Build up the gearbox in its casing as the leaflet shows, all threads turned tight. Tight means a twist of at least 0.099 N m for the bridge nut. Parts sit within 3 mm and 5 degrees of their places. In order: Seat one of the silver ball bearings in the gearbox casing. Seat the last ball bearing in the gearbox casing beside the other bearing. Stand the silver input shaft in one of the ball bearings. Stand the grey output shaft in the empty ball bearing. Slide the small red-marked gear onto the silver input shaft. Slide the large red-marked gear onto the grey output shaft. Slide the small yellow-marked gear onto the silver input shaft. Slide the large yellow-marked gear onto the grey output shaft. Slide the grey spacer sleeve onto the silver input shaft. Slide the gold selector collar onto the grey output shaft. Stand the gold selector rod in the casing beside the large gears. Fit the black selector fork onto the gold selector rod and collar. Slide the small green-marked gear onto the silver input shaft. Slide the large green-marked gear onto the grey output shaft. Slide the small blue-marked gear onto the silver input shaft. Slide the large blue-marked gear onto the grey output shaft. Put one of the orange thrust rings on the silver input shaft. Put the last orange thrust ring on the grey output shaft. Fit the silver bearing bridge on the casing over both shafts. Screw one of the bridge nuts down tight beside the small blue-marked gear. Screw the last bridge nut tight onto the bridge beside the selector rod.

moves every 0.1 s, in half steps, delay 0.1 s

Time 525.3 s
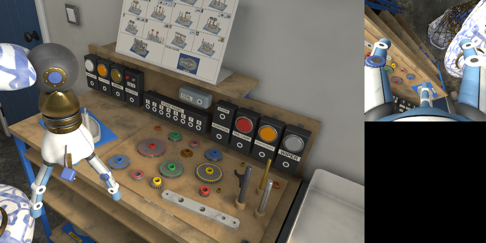C533 R454605354500600500402500518142t500418647i571541647m429541647e378539324

hold
R500494500
R500482500e500482500
R500466500e500464500
R500454500e500456500
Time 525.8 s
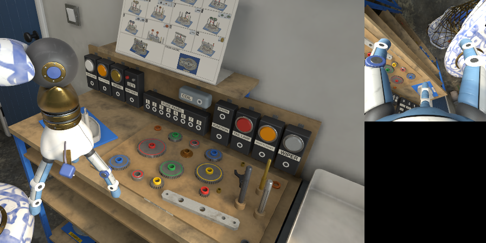C533 R454602354500600500402500518142t500418647i571541647m429541647e378538324

R500448500e500458500
R500452500e500458500
R500456500e500458500
R500460500e500458500
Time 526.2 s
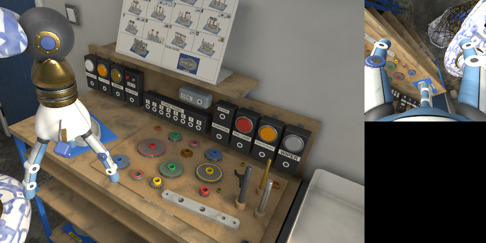C533 R454591354500600500402500518142t500418647i571541647m429541647e378526324

R500462500e500458500
R500472500e501458501
hold
hold
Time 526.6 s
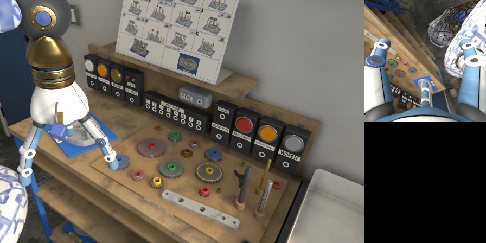C533 R454585354500600500402500519142t500418647i571541647m429541647e378520324

hold
hold
R501498501
B500499499
B502494491
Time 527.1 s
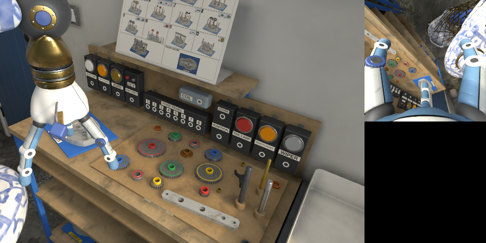C533 R454585354500600500402500518142t500418647i571541647m429541647e378519324

B505484477
B507472462
B509462448
B510456438
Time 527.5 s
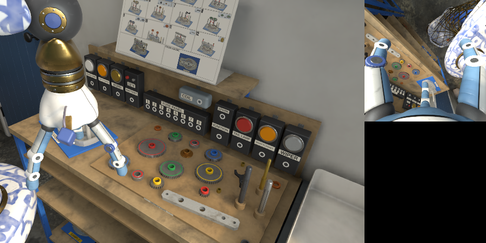C533 R463585348500600500404500527142t500418647i571541647m429541647e387519325

B511452432
B510452433
B510454436
B509460445
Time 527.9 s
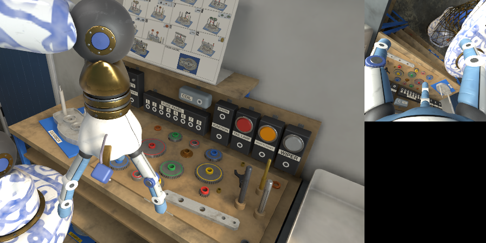C533 R480585333500600500410500543142t500418647i571541647m429541647e400519324

B508470458
B505481473
hold
hold
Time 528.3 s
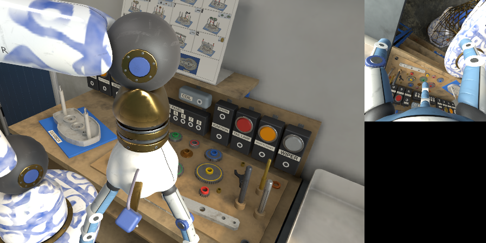C533 R491585320499600500416500555142t500418647i571541647m429541647e410519321

hold
hold
hold
hold
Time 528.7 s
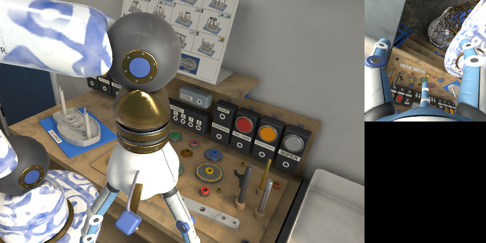C533 R491585320500600500416500555142t500418647i571541647m429541647e410519321

R497502518t500503500i497499500m503498500
R494506536500502500500t500509500i492496500m507496500
R490516556500504500500t500512500i490494500m510494500
R488528573500506500500t500510500i491494500m509495500
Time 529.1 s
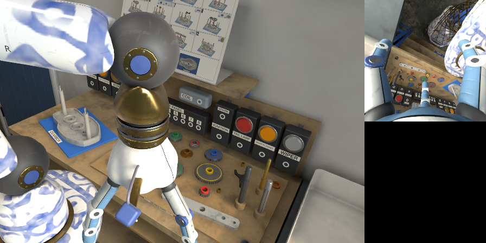C533 R491586324500600500417500555139t500422647i567539647m433539647e410519322

R485540586500506500500t500507500i491494500m509495500
R484546593502506501500t500505500i491495500m509495500
R483550597502508501500t500505500i491495500m509495500
R483548597503508499500t500506500i491495500m509495500
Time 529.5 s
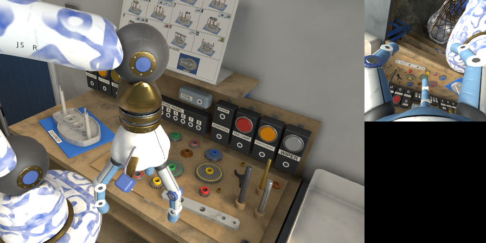C533 R488594342500600499419501559112t500434647i555531647m445532647e410517325

R483550597503508499500t500507500i491495500m509495500
R483550597502508501500t500508500i490495500m509494500
R484550599502506501500t500508500i490494500m510494500
R485548597504506500500t500508500i490494500m510494500
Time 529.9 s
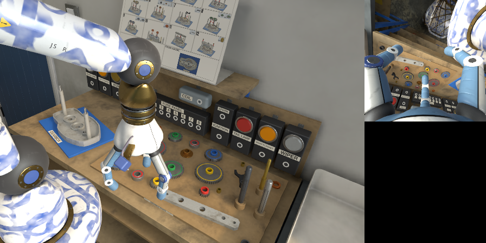C533 R484606365500600498423501564087t500444647i542525647m457524647e417513334

R483548597504508500500t500508500i491495500m510495500
R483548597503508499500t500508500i495497500m505497500
R485548597503508499500t500511500i497498500m504498500
R485550597504508500500t500501499i498498499m503498499
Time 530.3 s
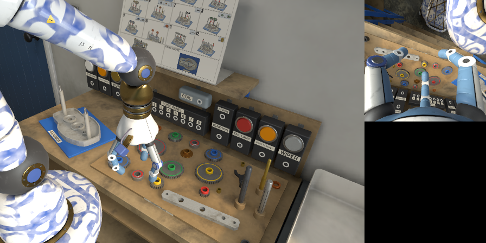C533 R481616383500600498426501568067t500453647i533519647m467519647e424511344

R485550597504506500500t500509498i487492496m513492496
R485550597503506499500t500503500i499500500m500500499
R483554595503508499500t500504501m497502501
R486560589504508500500t500502501
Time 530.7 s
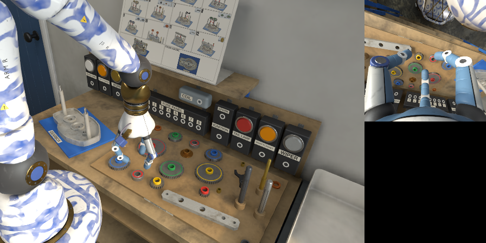C533 R477627404500600498430501572049t500462646i526515645m474515645e433510363

R488574577504506501500t500502500
R491582561502506501500
R494580541503506499500
R496566520
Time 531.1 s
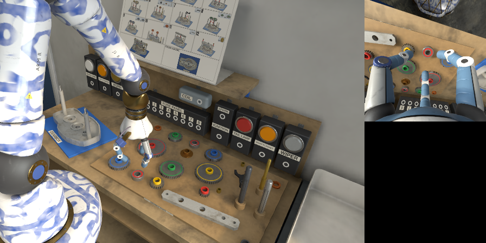C533 R474645422499600498435501576056t500463647i531518647m469518647e442518389

R500544506503502499500
R502526501
R502512501
R500504500
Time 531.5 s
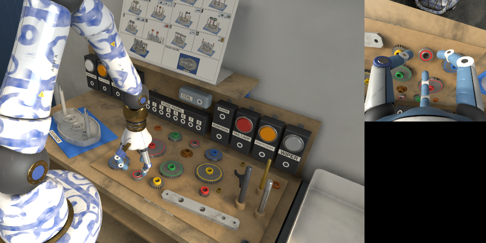C533 R474653423500600499436501577056t500464647i531518647m469518647e444521394

hold
R500500500
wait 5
R503498499
hold
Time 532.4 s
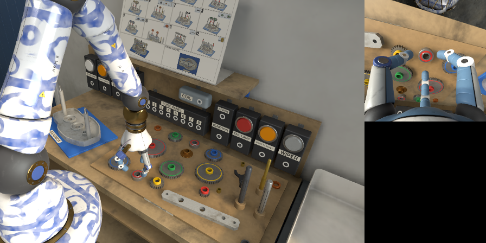C533 R474654424500600500436500577056t500464647i531518647m469518647e445521395

R500500500
hold
R500502500
R504508500
